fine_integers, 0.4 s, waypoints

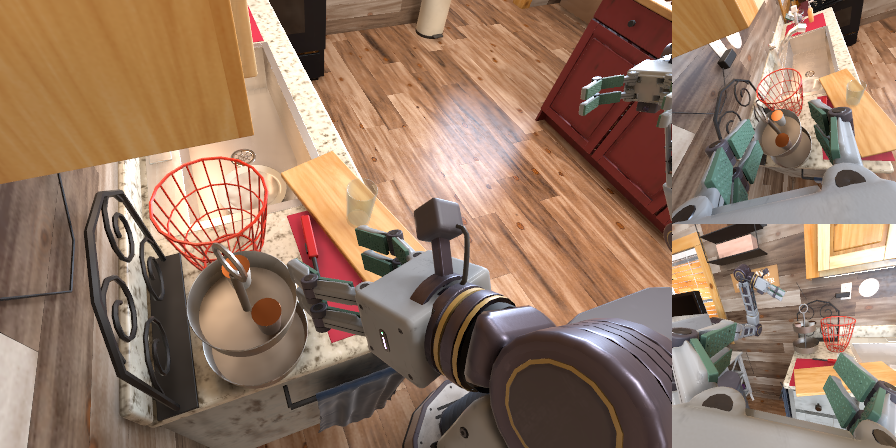R 462 -57 371, -28 96 -7, 89 23 -41, 112. L 292 513 417, 77 28 -58, 27 -96 -10, 71. Camera 122 589 742, 55 -22 -81, -33 -94 4
46204,-5738,37074,-12703,-11054,-6612,11190,29178,51289,41693,-25989,-2975,-13192,7075

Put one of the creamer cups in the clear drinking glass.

46258,-5715,37113,-12691,-11057,-6624,11194,31942,56863,31663,-26462,-8624,-9201,6171
